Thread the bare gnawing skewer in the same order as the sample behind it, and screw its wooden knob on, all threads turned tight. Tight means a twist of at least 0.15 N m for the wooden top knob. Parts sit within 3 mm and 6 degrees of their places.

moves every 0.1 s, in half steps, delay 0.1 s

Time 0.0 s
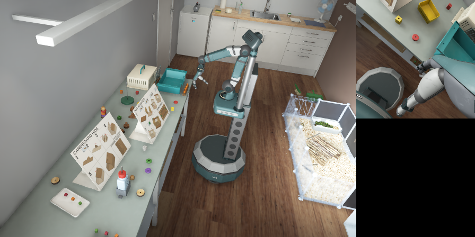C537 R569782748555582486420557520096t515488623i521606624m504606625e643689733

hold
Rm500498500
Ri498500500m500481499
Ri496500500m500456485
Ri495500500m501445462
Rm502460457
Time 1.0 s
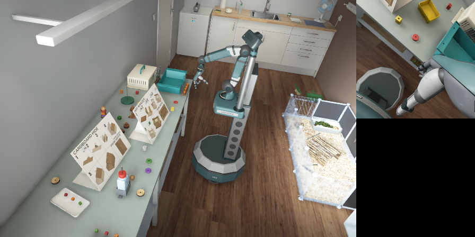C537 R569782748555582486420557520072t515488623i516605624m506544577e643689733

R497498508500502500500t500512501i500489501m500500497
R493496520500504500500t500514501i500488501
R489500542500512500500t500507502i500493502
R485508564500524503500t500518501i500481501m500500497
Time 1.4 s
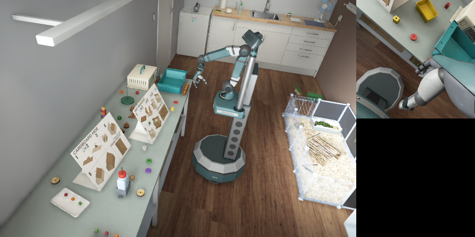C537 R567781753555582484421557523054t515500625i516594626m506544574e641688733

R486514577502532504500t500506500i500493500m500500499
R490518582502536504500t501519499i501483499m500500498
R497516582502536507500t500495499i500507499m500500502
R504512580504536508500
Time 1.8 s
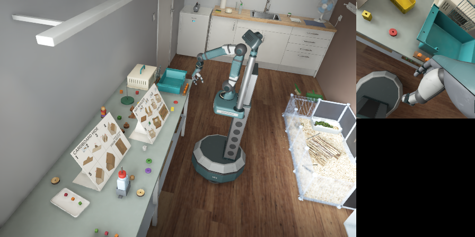C537 R565785769546584471428554544033t516514625i516580626m506544573e633687734

R510508577506536509500
R516504573506536509500
R519500571506534509500
R523498569507534510500
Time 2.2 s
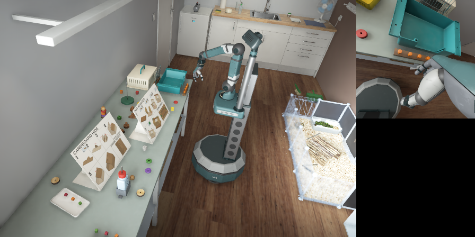C537 R567786784532587464440548564047t515504625i516589625m506544575e630687735

R527498567507536510500
R530496564507536510500
R531494563507534510500
R534492562509534512500
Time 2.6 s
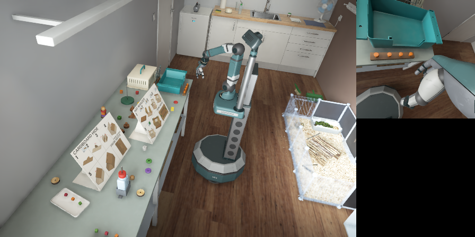C537 R571785798516591462456541580047t515504625i516589625m506544575e630687735

R538490560509534512500
R539490558509534512500
R539490556512534511500
R541490555512534511500
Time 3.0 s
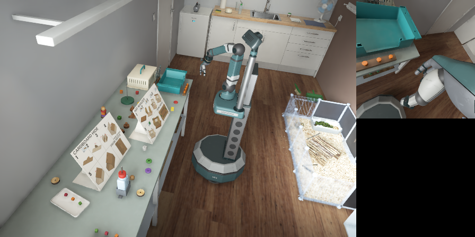C537 R578783810498594466475532591047t515504625i516589625m506544575e630687733

R543488554512534511500
R544488552512534511500
R545488550512534511500
R548486550512532511500
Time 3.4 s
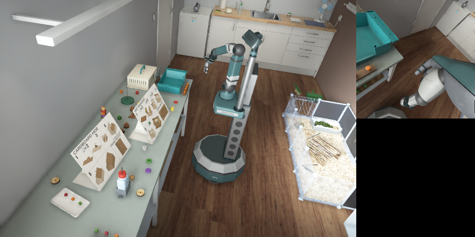C537 R586781821482596477497523597047t515504625i516589625m506544575e630687731

R549486551512532511500
R550486550513534512500
R553484546513532512500
R554482545513532512500
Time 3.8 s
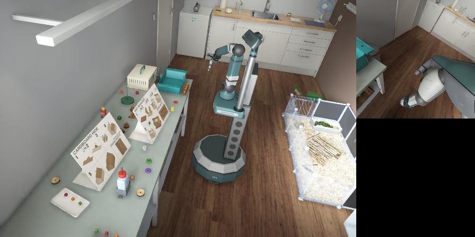C537 R595777832469595491520515597047t515504625i516589625m506544575e629687730

R557482544515532513500
R560482544516532512500
R564478542515532511500
R566476539515532511500
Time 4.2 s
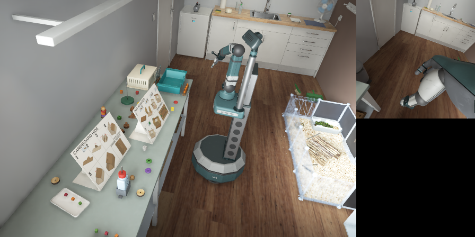C537 R607773843460591510542508590047t515504625i516589625m506544575e628687730

R570476537516532512500
R575474533516532512500
R579470531515532511500
R586466528516532509500
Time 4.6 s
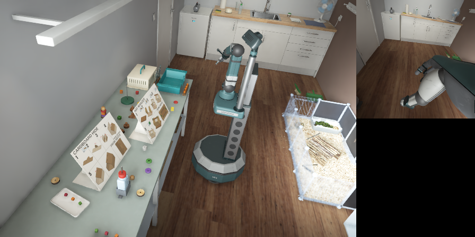C537 R622766851456585530562504579047t515504625i516589625m506544575e627687729

R593462526516532509500
R598458522514532508500
R596460518511528505500
R594462514508524503500
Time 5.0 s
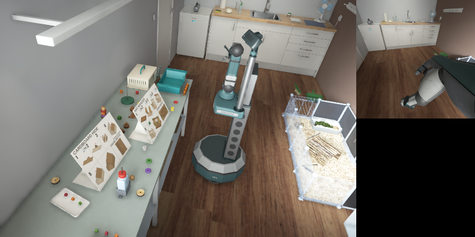C537 R642757857460578548578501563047t515504625i516589625m506544575e626687730

R577466510504520501500
R557474507503514500500
R533486502
hold
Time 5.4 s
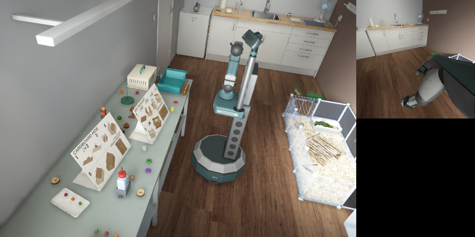C537 R654752859465576554584500554047t515504625i516589625m506544575e626687732

R506500499
R503500500
hold
B500500502
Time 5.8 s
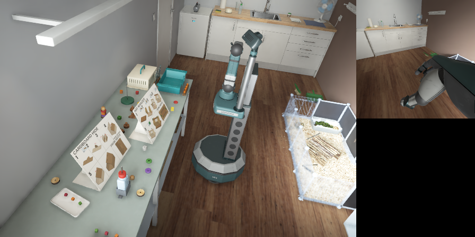C537 R655752858466577554584500554047t515504625i516589625m506544575e626687732

B500500506
B500500513
B500500521
B500500527
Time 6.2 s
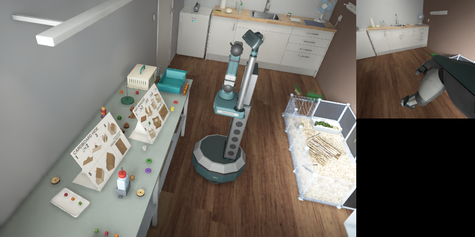C537 R650752859464577553582500557047t515504625i516589625m506544575e626687731

R498500499 B500500533
B500500539
B500500545
R499500502 B500500550
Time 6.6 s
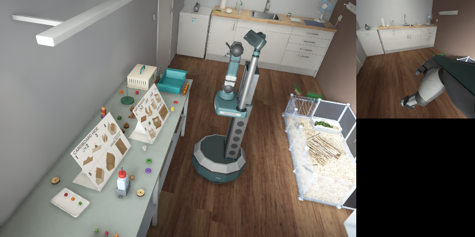C537 R636752859458577548575500566047t515504625i516589625m506544575e626687729

B500500555
B500500560
B500500565
B500500569
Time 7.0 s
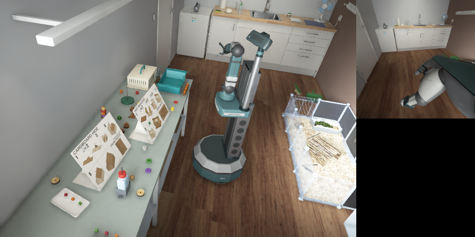C537 R613752856449577540562500579047t515504625i516589625m506544575e627687726

B500500572
R498500499 B500500575
B500500578
B500500580
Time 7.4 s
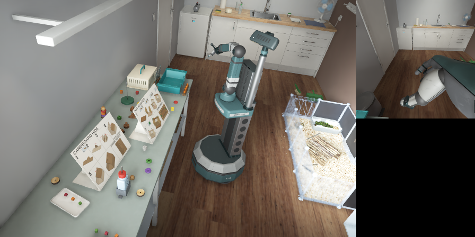C537 R586752846442577527542500591047t515504625i516589625m506544575e629687723

B500500582
B500500584
B500500585
B500500585
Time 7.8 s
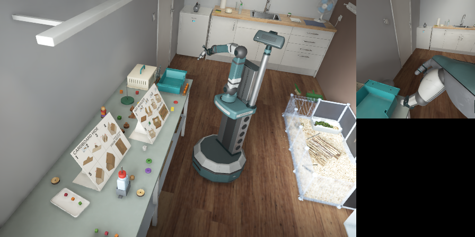C537 R560752828437577512518500598047t515504625i516589625m506544575e632687720

B500500584
B500500583
B500500581
B500500580
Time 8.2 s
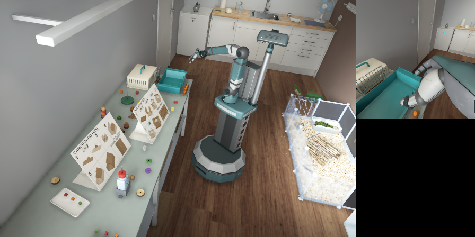C537 R538752804436577495493500600047t515504625i516589625m506544575e636687718

B500500577
B500500574
B500500570
B500500567
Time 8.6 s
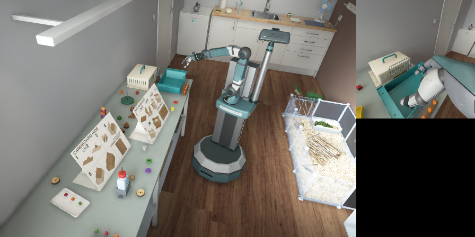C537 R525752779439577481470500595047t515504625i516589625m506544575e640687717

B500500563
R500500500 B500500558
B500500553
B500500548
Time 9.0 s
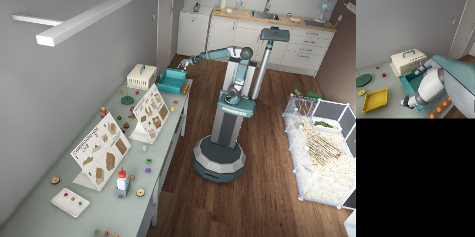C537 R519752757443577470453500589047t515504625i516589625m506544575e643687717

B500500542
R500500500 B500500536
B500500530
B500500523
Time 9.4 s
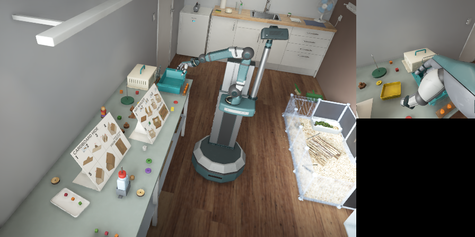C537 R517752743447577464444500583047t515504625i516589625m506544575e645687717

R499500502 B500500517
B500500511
hold
B502500500
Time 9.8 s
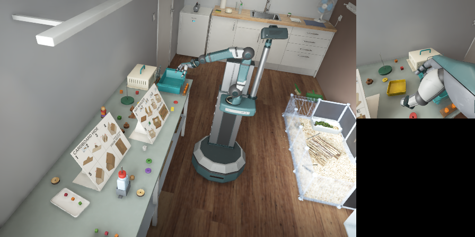C537 R517752739448577462441500581047t515504625i516589625m506544575e645687718

B507500499
B512500499
B516500500
B521500500
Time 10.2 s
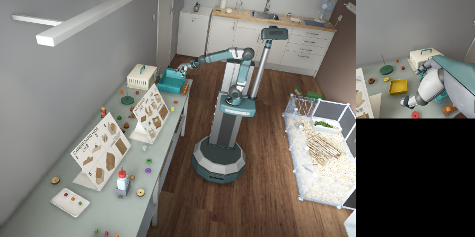C537 R516752734448577462441500581047t515504625i516589625m506544575e644687713

B525500500
B530500500
B534500500
B539500500
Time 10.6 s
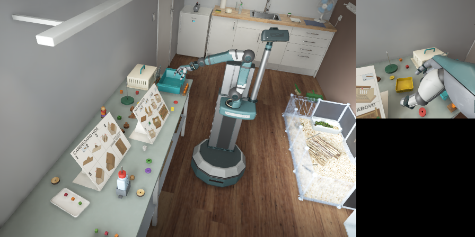C537 R513752722448577462441500581047t515504625i516589625m506544575e642687701

B543500500
B547500499
B550500499
B553500500
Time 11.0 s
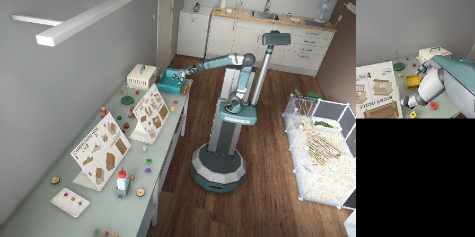C537 R510752702448577462441500581047t515504625i516589625m506544575e638687681

B556500500
B559500500
B562500500
B565500500
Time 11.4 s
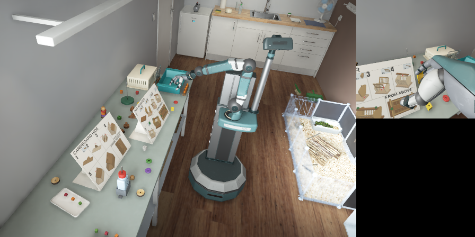C537 R505752677448577462441500581047t515504625i516589625m506544575e633687655

B568500499
B569500499
B570500500
B572500500
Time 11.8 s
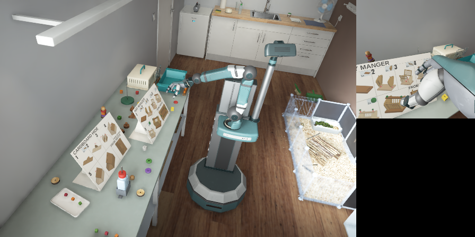C537 R499752647448577462441500581047t515504625i516589625m506544575e628687626

B573500500
B574500499
B574500499
B575500500
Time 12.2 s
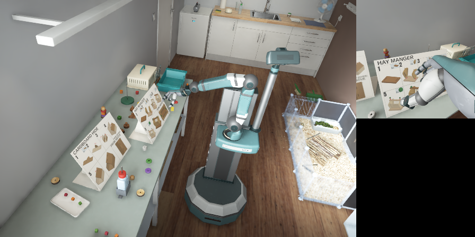C537 R493752616448577462441500581047t515504625i516589625m506544575e622687594

B575500500
B574500500
B573500499
B572500499
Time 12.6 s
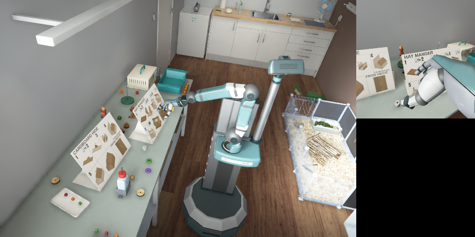C537 R487752583448577462441500581047t515504625i516589625m506544575e616687561

B571500500
B569500500
B567500500
B565500499
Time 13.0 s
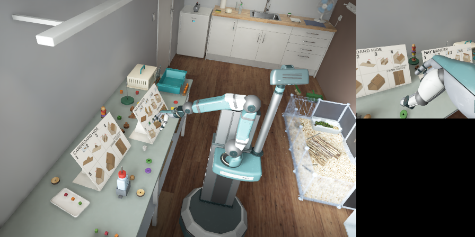C537 R482752553448577463441500581047t515504625i516589625m506544575e610687531

B562500500
B559500500
B557500500
B554500499
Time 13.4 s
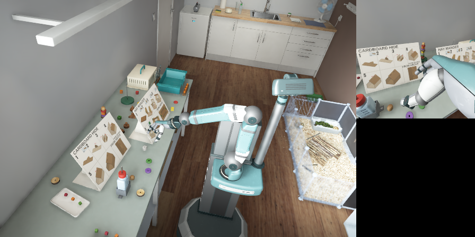C537 R477752528448577463441500581047t515504625i516589625m506544575e605687505

B551500499
B546500500
B542500500
B538500500
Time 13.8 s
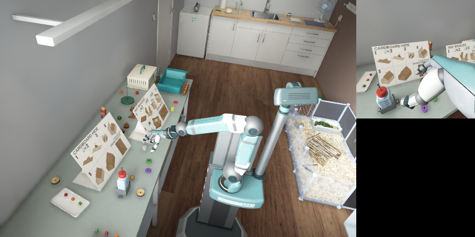C537 R473752507448577463442500581047t515504625i516589625m506544575e601687485

B535500500
B531500500
B526500500
B521500500
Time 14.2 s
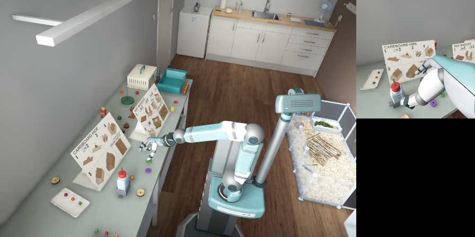C537 R470752494448577463442500581047t515504625i516589625m506544575e598687471

B516500500
B511500500
B507500500
B503500498
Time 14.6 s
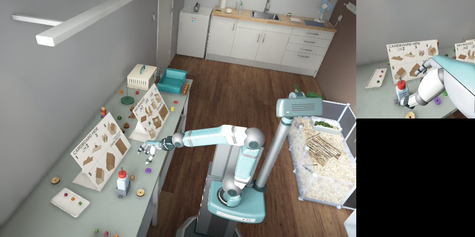C537 R469752488448577463442500581047t515504625i516589625m506544575e597687466

B500500489
B500500477
R500500503 B500500471
B500500479
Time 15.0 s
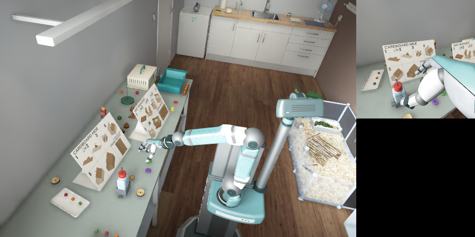C537 R470752495446577466446500584047t515504625i516589625m506544575e596687466

R500500500
hold
hold
hold
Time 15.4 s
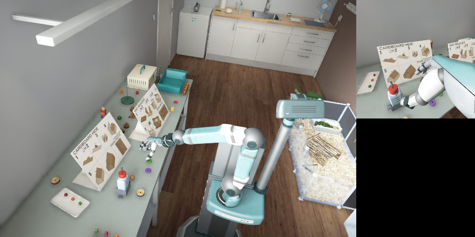C537 R470752497445577466447500585047t515504625i516589625m506544575e596687466

hold
R501512498
R501530498
R502552497
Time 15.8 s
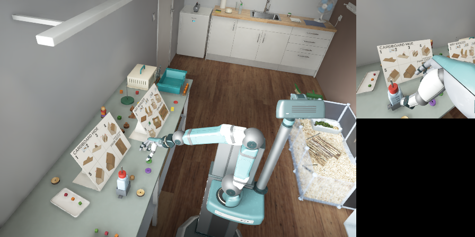C537 R470755497445577466447500585047t515504625i516589625m506544575e595687466

R504570495
R504584495
R504592495500498500500
R504594495
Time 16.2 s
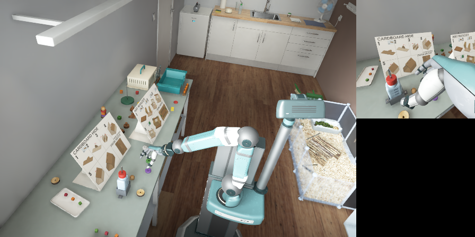C537 R471772496445577466447500585047t515504625i516589625m506544575e588687469

R506596495
R506596495
R505594494
R504588495
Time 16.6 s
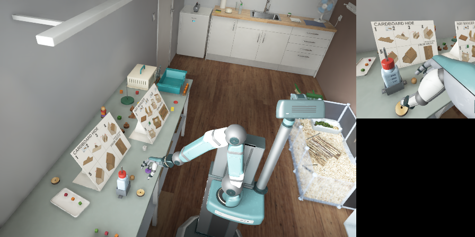C537 R472793495446576466446500584047t515504625i516589625m506544575e573689473

R505578496
R504558498
R501538498
R500518500
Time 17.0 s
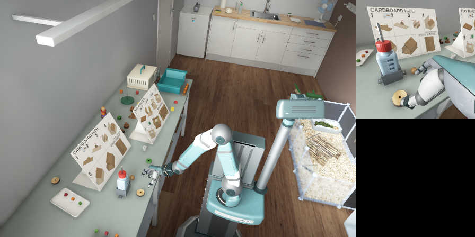C537 R472807494446576465446500584047t515504625i516589625m506544575e561693476

hold
hold
hold
R495508494501498498500
R488516486500496500500
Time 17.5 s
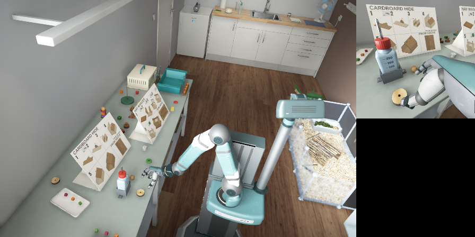C537 R472807494446576465446500584047t515504625i516589625m506544575e560693477

R479528477500494500500
R474538471500492500500
R476544472500492500500
R482544477500494500500
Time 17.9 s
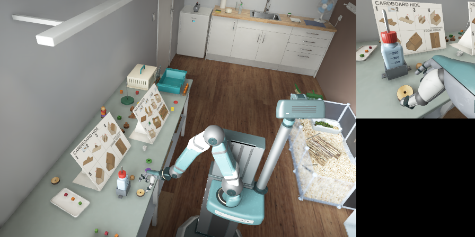C537 R468814489448577463442500581047t515504625i516589625m506544575e550698477

R489536485500496500500
R495528494
R498516499
hold
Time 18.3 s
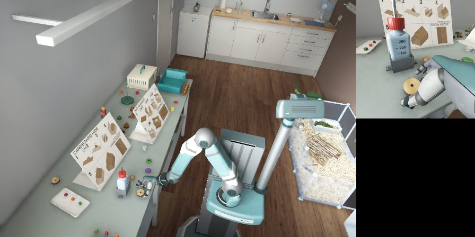C537 R466822486449577461440500580047t515504625i516589625m506544575e544702478

hold
hold
hold
R500504500
R500506500
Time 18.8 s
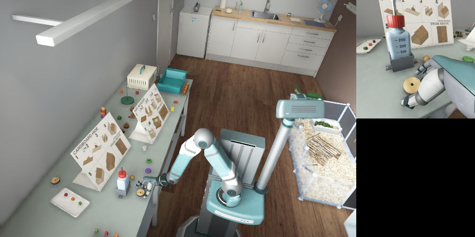C537 R466822486449577461440500580047t515504625i516589625m506544575e543702478

R500506500
R500506500
R500506500
R500500500i499500500
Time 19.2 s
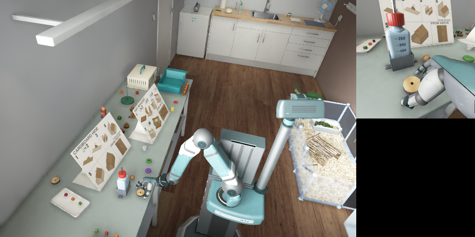C537 R466823486449577461440500580048t516504625i516590625m506544575e542703478

Rt498500500
Ri499499500
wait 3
R503498500t499501500i500498500
R503496500t499505500i500494500m500500498
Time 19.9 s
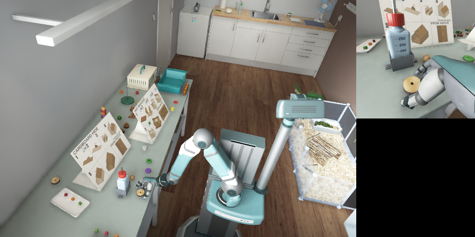C537 R466823486449577461440500580048t516504625i515590625m506544575e543702478

Rt500511500i500489500m500500497
Rt501514500i501486500m500500497
Rt500501500i500497500m500500501
Rt500508500i500495500
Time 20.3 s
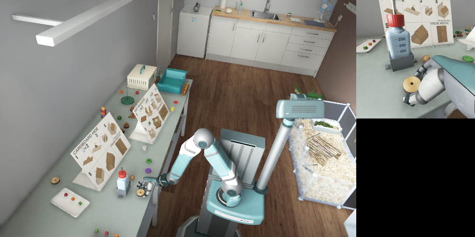C537 R466822486449577461440500580030t515515625i516577626m506544572e543702478

Rt500509500i500495500
Ri500495500m500500501
Rt500500499
Rt500504498i500491498m500500498
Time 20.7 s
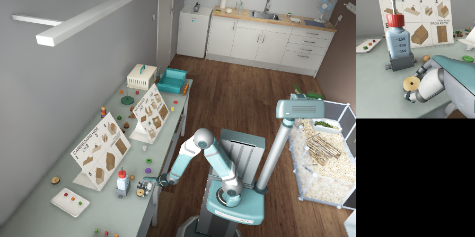C537 R466822486449577461440500580026t515519625i515577626m506544574e543702478

Rt501509498i501486497m500500497
Rt501512498m500500497
Rt501514498i501487498m500500497
Rm500500497
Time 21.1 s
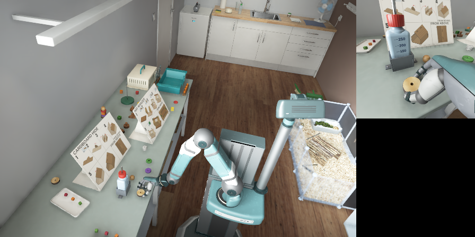C537 R466822486449577461440500580026t515517624i515573625m506544571e543702478

Rt501514498m500500497
Rm500500497
R500498500
R500486500m500500497
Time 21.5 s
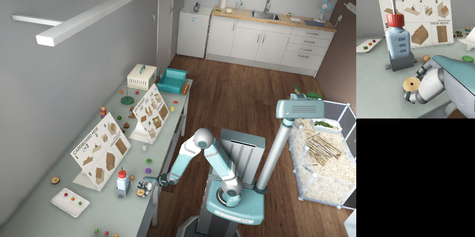C537 R466822486449577461440500580026t515517624i515574625m506544567e543702478

R502470501
R507448508500502500500m500500497
R511430515500504500500
R514414525500506500500
